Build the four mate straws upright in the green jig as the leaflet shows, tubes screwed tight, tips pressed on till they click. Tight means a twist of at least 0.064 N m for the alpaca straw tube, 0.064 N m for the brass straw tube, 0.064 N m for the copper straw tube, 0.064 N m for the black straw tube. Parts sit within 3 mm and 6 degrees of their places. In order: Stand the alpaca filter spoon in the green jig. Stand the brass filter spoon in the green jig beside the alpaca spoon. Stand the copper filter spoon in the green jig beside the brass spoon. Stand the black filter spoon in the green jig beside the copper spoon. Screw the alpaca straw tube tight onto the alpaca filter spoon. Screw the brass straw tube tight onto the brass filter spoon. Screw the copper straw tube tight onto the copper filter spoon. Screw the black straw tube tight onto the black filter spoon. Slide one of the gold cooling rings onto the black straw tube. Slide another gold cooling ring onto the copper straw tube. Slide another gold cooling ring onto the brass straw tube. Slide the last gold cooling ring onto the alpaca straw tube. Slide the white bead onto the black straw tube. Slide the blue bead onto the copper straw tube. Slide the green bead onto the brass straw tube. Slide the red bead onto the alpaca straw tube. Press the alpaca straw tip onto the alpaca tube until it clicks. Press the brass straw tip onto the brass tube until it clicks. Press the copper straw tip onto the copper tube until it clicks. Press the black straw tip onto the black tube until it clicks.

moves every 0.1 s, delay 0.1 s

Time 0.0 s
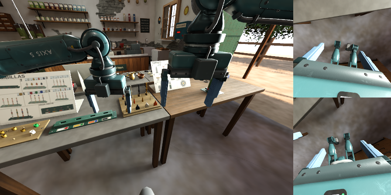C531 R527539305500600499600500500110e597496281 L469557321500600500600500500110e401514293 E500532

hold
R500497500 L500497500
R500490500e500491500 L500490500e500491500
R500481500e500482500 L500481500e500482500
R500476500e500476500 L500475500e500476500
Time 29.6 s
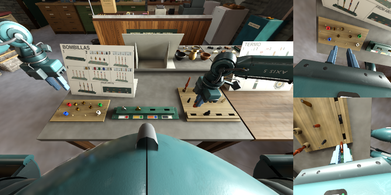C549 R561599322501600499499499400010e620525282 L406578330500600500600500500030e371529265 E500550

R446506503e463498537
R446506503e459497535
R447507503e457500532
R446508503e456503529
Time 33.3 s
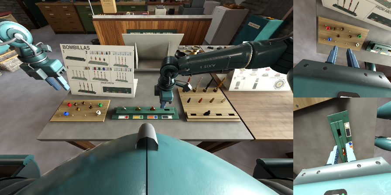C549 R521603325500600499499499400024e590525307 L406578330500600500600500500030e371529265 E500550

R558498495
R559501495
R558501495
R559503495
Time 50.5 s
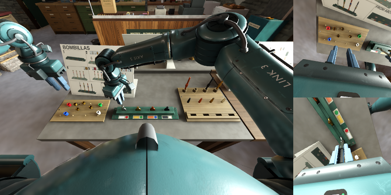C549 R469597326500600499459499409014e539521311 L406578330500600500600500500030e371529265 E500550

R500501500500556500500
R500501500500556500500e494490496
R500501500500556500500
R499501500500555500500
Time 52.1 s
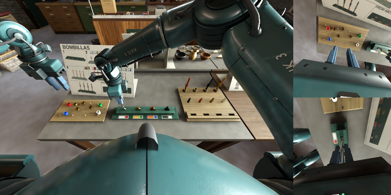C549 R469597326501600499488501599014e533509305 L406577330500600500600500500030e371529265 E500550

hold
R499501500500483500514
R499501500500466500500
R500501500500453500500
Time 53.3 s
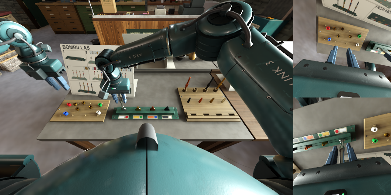C549 R469597326500600499401500489028e538518310 L406577330500600500600500500030e371529265 E500550

R500500499500445500500
R500500500500446500500
R500500500500446500500
R500501500500445500500
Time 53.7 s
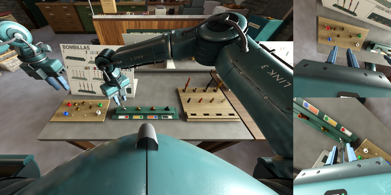C549 R469597326500600499437499422028e540521311 L406577330500600500600500500030e371529265 E500550

R500500501500445500500
R500500500500446500500
R500500500500446500500
R500500500500445500500e501504501
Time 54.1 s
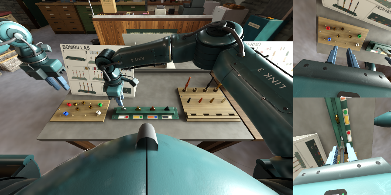C549 R469597326500600499510499401028e541525312 L406577330500600500600500500030e371529265 E500550

R500500500500445499500
R500500500500445500500
R500500500499445500500
R500500500499446500500
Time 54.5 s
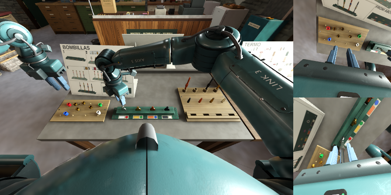C549 R469597326500600500578500437028e541527312 L406578330500600500600500500030e371529265 E500550

R500500500500446500500
R500500500500445500500
R500500500500445500500
R500501500500446500500
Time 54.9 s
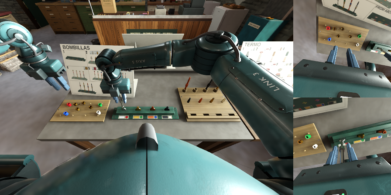C549 R469597326500600499599500510028e542529313 L406578330500600500600500500030e371529265 E500550

R500500500500447500500
R500500500500451500500
R500500500500461500481
R500500500500491500500e498498500
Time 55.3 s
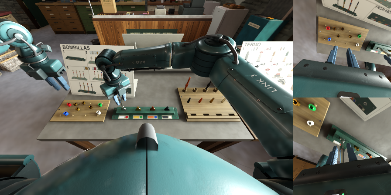C549 R469597326500600499572501570028e542531313 L406578330500600500600500500030e371529265 E500550

R500500500500522500500
R500500500500544500500
R500500500500553500500
R500500500500556500493
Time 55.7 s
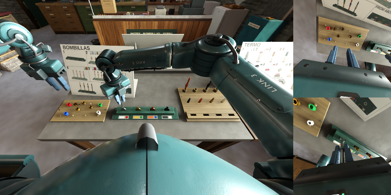C549 R469598326500600499578501563015e542531313 L406578330500600500600500500030e371529265 E500550

R500500500501556500500
R500500500501556500500e498493499
R500500501500556500500
R500500501500556500500
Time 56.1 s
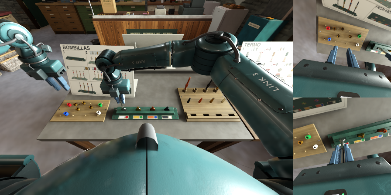C549 R469598326500600500599500488015e542529313 L406578330500600500600500500030e371529265 E500550

R500500500500556500500
R500500500501556500500
R500500500501556500500
R500500500500556500500e496490498
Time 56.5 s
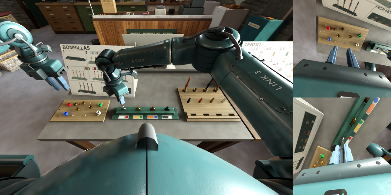C549 R469598326500600499561499421015e541527312 L406578330500600500600500500030e371529265 E500550

R500500500500556500500
R500500500500556500500
R500500500500556500500
R500500500500556500500
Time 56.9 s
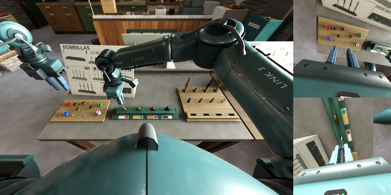C549 R469598326500600499486499401015e540523311 L406578330500600500600500500030e371529265 E500550

R500500500500556500500
R500500500500556500500
R500500500500556500500
R500500500500555500500
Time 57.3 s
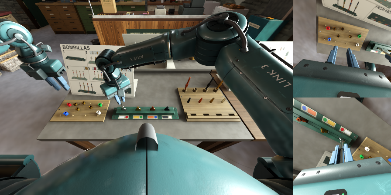C549 R469598326500600499419499442015e539520311 L406578330500600500600500500030e371529265 E500550

R500500500500556500500
R500500500500556500500
R500500500500556500500
R500500500500556500500
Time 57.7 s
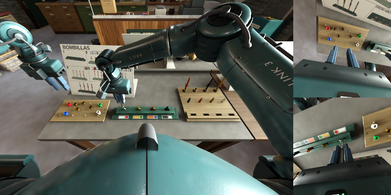C549 R469598326500600499401500517015e538517310 L406578330500600500600500500030e371529265 E500550

R500500500500556500500e493487494
R500500500500556500500
R500500500500555500500
R500500500500550500500
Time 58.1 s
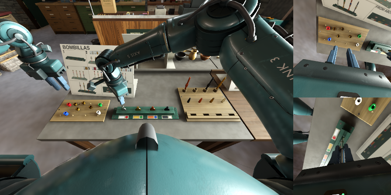C549 R469598326500600499444501583015e536512307 L406578330500600500600500500030e371529265 E500550

R500500500500542500500
R500500500500526500500
hold
hold
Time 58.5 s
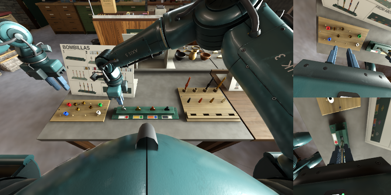C549 R469598326500600499499501600015e533509306 L406578330500600500600500500030e371529265 E500550

hold
R500500500500483500513
R500500500500466500500
R500500500500453500500
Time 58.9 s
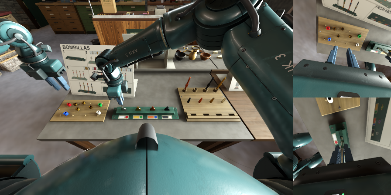C549 R469598326500600499492501600017e534510306 L406578330500600500600500500030e371529265 E500550

R500500500500448500500
R500500500500445500500
R500500500500444500500
R500500500500444500500
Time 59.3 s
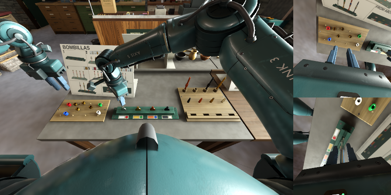C549 R469598326500600499436501577028e536514308 L406578330500600500600500500030e371529265 E500550

R500500500500444500500
R500500500500444500500
R500501500500445500500
R500500500500444500500
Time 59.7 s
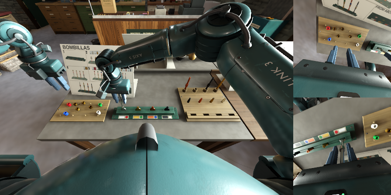C549 R469598326500600499400500498028e538518310 L406578330500600500600500500030e371529265 E500550

R500500500500444500500
R500500500500444500500
R500500500500444500500
R500500500500444500500
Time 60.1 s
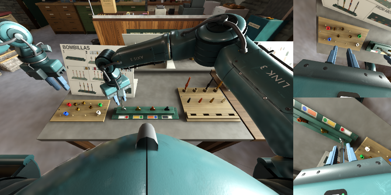C549 R469598326500600499431500427028e540522311 L406578330500600500600500500030e371529265 E500550

R500500500500445500500
R500501500500445500500
R500500500499444500500e500504501
R500500500499444500500
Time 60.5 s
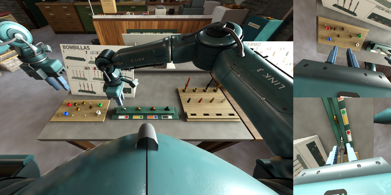C549 R469598326500600499504499400028e541525312 L406578330500600500600500500030e371529265 E500550

R500500500500445500500
R500500500500445500500
R500500500500444500500
R500500500500444500500
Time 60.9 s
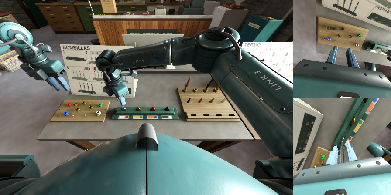C549 R469598326500600499574499433028e541527312 L406578330500600500600500500030e371529265 E500550

R500500500500444500500
R500500500500444500500
R500500500500445500500
R500500500500445500500
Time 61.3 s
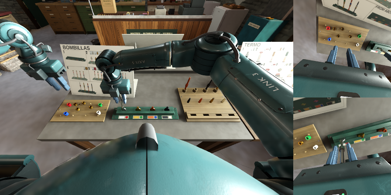C549 R469598326500600499600500507028e542530313 L406578330500600500600500500030e371529265 E500550

R500500500500445500500
R500500500500449500500
R500500500500460500482
R500500500500491500500
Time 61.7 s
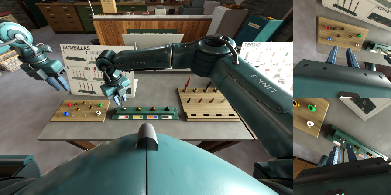C549 R469598326500600499573501568028e542531313 L406578330500600500600500500030e371529265 E500550

R500500500500523500500
R500500500500544500500e499493499
R500500500500553499500
R500500500500556499493
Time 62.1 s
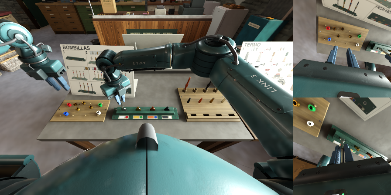C549 R469598326500600499579501562015e542530313 L406578330500600500600500500030e371529265 E500550

R500500500500556500500
R500500500500556500500
R500500500500555500500
R500500500500555500500
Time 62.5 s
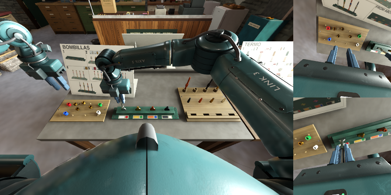C549 R469597326500600499599500486015e541528312 L406577330500600500600500500030e371529265 E500550

R500500500500555500500
R500500500500556500500
R500500500500556500500
R500500500500556500500
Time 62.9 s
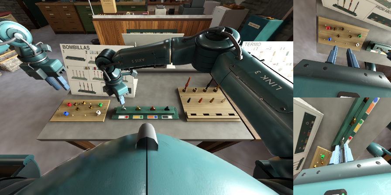C549 R469598326500600499568499426015e541527312 L406577330500600500600500500030e371529265 E500550

R500500500500556500500
R500500500500556499500e496491498
R500500500500556499500
R500500500501556500500
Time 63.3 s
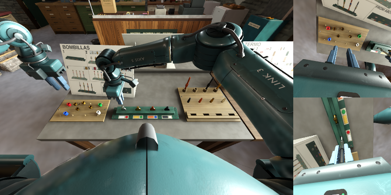C549 R469598326500600499485499401015e540524312 L406578330500600500600500500030e371529265 E500550

R500500500501556500500
R500500500500556500500
R500500500500556500500
R500500500500555500500
